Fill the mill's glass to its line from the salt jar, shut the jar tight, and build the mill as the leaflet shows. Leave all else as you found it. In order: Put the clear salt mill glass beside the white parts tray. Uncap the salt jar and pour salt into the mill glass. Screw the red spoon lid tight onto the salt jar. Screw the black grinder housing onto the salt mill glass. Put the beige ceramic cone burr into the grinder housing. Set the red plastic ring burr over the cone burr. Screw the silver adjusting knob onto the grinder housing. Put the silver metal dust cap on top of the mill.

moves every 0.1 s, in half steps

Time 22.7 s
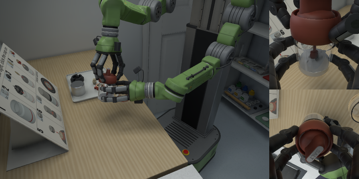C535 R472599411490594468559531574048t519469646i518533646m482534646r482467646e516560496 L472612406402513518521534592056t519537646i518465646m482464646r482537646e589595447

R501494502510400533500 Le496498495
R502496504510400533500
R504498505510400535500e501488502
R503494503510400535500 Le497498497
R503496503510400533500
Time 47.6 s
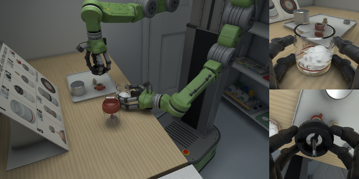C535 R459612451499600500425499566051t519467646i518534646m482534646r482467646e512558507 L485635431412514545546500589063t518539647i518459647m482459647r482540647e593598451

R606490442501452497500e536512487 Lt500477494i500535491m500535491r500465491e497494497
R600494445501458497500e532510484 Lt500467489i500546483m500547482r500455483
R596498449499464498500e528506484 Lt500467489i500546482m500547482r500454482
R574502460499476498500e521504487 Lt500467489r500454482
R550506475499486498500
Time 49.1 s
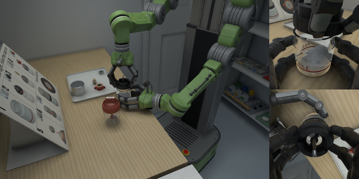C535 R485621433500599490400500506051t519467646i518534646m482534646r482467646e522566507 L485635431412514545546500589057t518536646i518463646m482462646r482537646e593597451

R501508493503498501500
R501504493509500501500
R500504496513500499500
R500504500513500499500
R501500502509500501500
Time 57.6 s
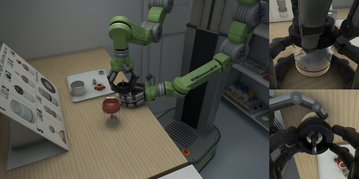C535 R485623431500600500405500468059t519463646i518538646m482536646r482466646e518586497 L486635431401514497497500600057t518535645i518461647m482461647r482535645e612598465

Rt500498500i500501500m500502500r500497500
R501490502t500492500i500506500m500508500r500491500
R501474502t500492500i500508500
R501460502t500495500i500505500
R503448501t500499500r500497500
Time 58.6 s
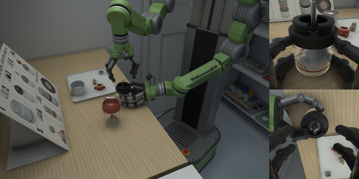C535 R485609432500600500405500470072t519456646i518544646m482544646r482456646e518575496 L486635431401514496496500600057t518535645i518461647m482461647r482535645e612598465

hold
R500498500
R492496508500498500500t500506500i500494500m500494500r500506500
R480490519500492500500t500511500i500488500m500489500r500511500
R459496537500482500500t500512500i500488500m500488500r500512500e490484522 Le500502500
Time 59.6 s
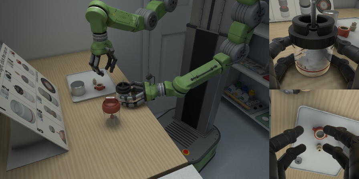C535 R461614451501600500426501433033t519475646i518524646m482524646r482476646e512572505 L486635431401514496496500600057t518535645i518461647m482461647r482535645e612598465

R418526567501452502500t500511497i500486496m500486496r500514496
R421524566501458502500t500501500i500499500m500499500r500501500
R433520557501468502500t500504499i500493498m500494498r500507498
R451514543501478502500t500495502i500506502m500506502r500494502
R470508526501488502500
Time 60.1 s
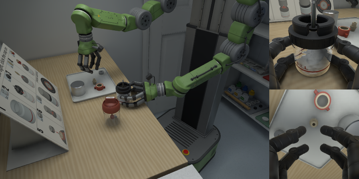C535 R443620466500600501450501413025t519479646i518519645m482519645r482481645e505573509 L485635431401514496496500600057t518535645i518461647m482461647r482535645e612598465

Rt500497501m500505502r500495502
hold
hold
R503500501
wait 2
R502500499
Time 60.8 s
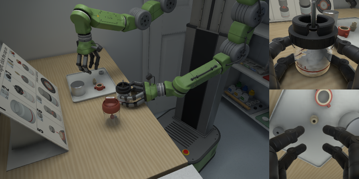C535 R442620466500600501450500413030t519477646i518522646m482523646r482477647e504573510 L486635431401514496496500600057t518535645i518461647m482461647r482535645e612598465

hold
hold
hold
R501518502497498499500
R501540502
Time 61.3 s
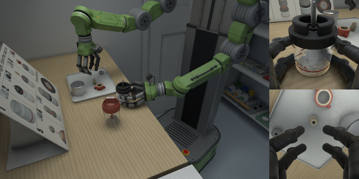C535 R442623466500600500451500413030t519477646i518522646m482523646r482477647e504574510 L486635431401514496496500600057t518535645i518461647m482461647r482535645e612598465

R501550502
R501548502
R501538502
R503526501
R502512499
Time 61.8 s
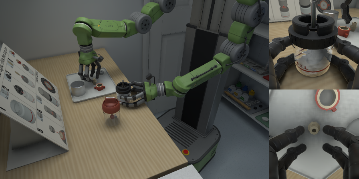C535 R442634466500600500451500413030t519477646i518522646m482523646r482477647e505578511 L486635431401514496496500600057t518535645i518461647m482461647r482535645e612598465

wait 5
R501498502
hold
hold
hold
Rt500505500i500495500m500495500r500506500
R502500499t500511500i500490500m500489500r500511500
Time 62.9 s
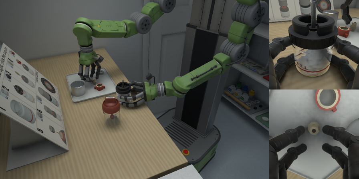C535 R442634466500600500451500413025t519480646i518520646m482521647r482480647e505578511 L486635431401514496496500600057t518535645i518461647m482461647r482535645e612598465

Rt500504499i500495499m500494498r500506498
Rt500513495i500481493m500480492r500520492
Rt500503500i500498500m500497500r500503500
Rt500505499i500493498m500494499r500506499
Rt500515493i500478490m500484492r500516492
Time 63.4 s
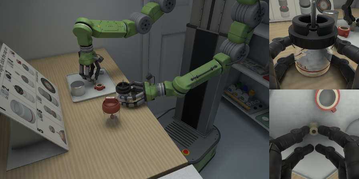C535 R442634466500600500451500413010t519487646i518513645m482508644r482493644e505579511 L486635431401514496496500600057t518535645i518461647m482461647r482535645e612598465

R503494501t500524486i500466478m500471480r500530480
R504472498t500521489i500470483m500477486r500523485
R508448492500494500500i500471484m500478488r500522487
R526434474500476500500t500520490i500473485m500479488r500521488e503466488 Le497502499
R545432453500454500500i500473486m500479489
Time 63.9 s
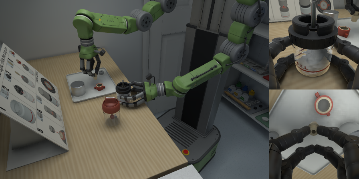C535 R446623462500600499462499408008t519488645i518511645m482505642r482495643e505575510 L485635431401514496496500600057t518535645i518461647m482461647r482535645e612598465

R561440438502438499500t500519491i500474486m500480489r500520489
R567452428502430499500
R569460427502426499500t500518492i500475487m500481490r500519490
R566464429500426500500t500517492i500476488m500482491r500518490
R566464429500426500500m500483491r500517491
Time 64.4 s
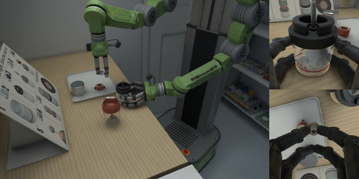C535 R463611443499600500526501403008t519488645i518512645m482505643r482495643e510567502 L485635431401514496496500600057t518535645i518461647m482461647r482535645e612598465

R567462428499428498500t500516493i500478490m500484492r500516492
R568464430499434498500t500515493i500479490m500486492r500515492
R563468434500442500500t500514494i500480491m500487493r500514493
R550482449500458500500t500513494i500481491m500488494r500513493e512474471 Le499502498
R534496466499476498500i500482492r500512494
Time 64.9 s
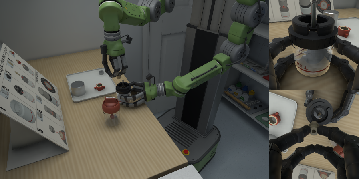C535 R478604427499600501570501428008t519488646i518512645m482505643r482495643e515559493 L486635431401514496496500600057t518535645i518461647m482461647r482535645e612598465

R517502484499490498500t499512494m500489494
Rt499512495m500489495r500511495
Ri500483493m500490495
Rt500512495
hold
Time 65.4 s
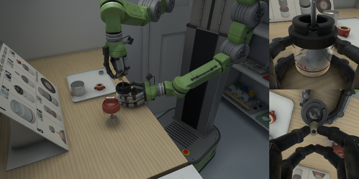C535 R480605425500600501571501430009t518488646i518512645m482506643r482495643e515558492 L486635431401514496496500600057t518535645i518461647m482461647r482535645e612598465

hold
R510500509499500503500t500511495i500484493m500491496r500510495
R517502515497500503500i500485493
R514506513m500492496r500509495
R508506508i500485494r500509496
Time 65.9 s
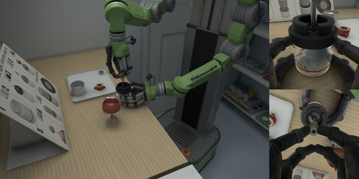C535 R482606427498600499571501430009t518488646i518512645m482506643r482495643e517561495 L486635431401514496496500600057t518535645i518461647m482461647r482535645e612598465

R503510503501500502500
R503514501
R501520502
R501526502
R501532502
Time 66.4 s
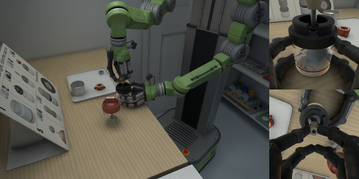C535 R482611427497600500571502430009t518488646i518512646m482506643r482494644e518563495 L486635431401514496496500600057t518535645i518461647m482461647r482535645e612598465

R501534502
R501526502
R501516502
hold
R501502502
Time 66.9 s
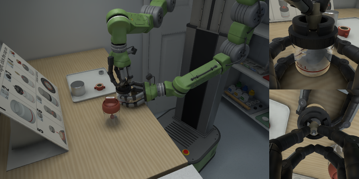C535 R482616428497600500571502430009t518488646i518512646m482506643r482494644e518566496 L486635431401514496496500600057t518535645i518461647m482461647r482535645e612598465

Rt500510496
hold
Rt500508497i500488495m500494497r500507497
Rt500503499i500496499m500498499r500502499
R501498502t500500499i500501500m500501500r500499500
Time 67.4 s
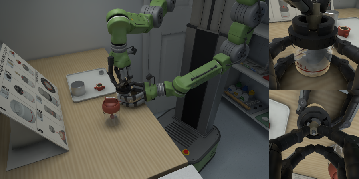C535 R482616427497600500571502430010t518487646i518513646m482507644r482494644e518567496 L486635431401514496496500600057t518535645i518461647m482461647r482535645e612598465

Rt500499500i500502500m500501500
Rt500498500i500502500m500502500r500498500
Rt500498500i500502500m500502500r500498500
Rt500494500i500505500m500507501r500492501
Rt500489500i500511500m500515502r500484502
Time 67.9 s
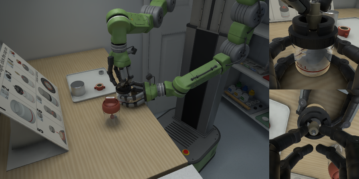C535 R482616428497600500571502430020t518481646i518517646m482512644r482488644e518566496 L486635431401514496496500600057t518535645i518461647m482461647r482535645e612598465

Rt500484500i500516500m500520502r500479502
Ri500514501m500518502r500482502
hold
Rr500494500
Rm500503500
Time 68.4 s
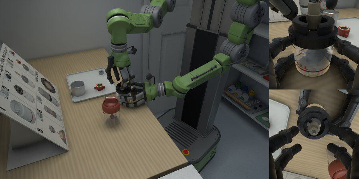C535 R482616428497600500571502430050t518467646i518533647m482532647r482467646e518566496 L486635431401514496496500600057t518535645i518461647m482461647r482535645e612598465

hold
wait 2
R501496502
R501480502
R499460503500502500500
R490450508500504500500
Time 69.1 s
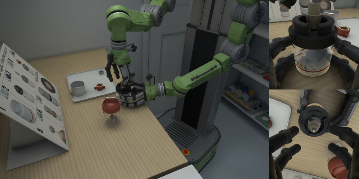C535 R482612428497600499571502430050t518467646i518533647m482533647r482467646e518565495 L486635431401514496496500600057t518535645i518461647m482461647r482535645e612598465

R478452520499510498500
R450474541499526498500
R425500560501544497500
R416532568501556497500
R417550565502558499500e471528525
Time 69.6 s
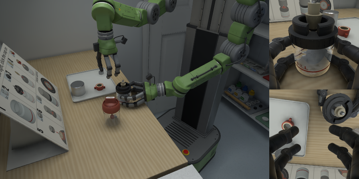C535 R467609439499600500548500412050t518467646i518533647m482533647r482467646e512564500 L486635431401514496496500600057t518535645i518461647m482461647r482535645e612598465

R424560562502554499500e473528522
R429556558500548500500e474524520
R443542546500534500500e478518516
R459526532501522502500 Le497496499
R479514517
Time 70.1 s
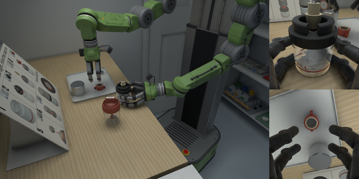C535 R451622452500600501512501401050t518467646i518533647m482533647r482467646e506569504 L486635431401514496496500600057t518535645i518461647m482461647r482535645e613599465

R494504507
hold
R503496501498500501500
hold
hold
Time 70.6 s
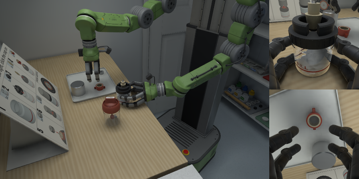C535 R450622453500600500511500401050t518467646i518533647m482533647r482467646e506570505 L486635431401514496496500600057t518535645i518461647m482461647r482535645e612598465

R502520499
R502542499500498500500
R502552499
R500550500500498500500
R501538502
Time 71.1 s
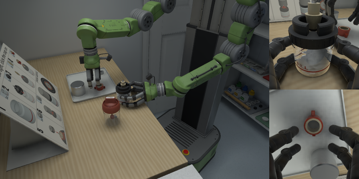C535 R450632452500600501512501401050t518467646i518533647m482533647r482467646e506573505 L486635431401514496496500600057t518535645i518461647m482461647r482535645e612598465

R501526502
hold
hold
hold
R503500501
Rt500502500i500497499m500497500r500502500
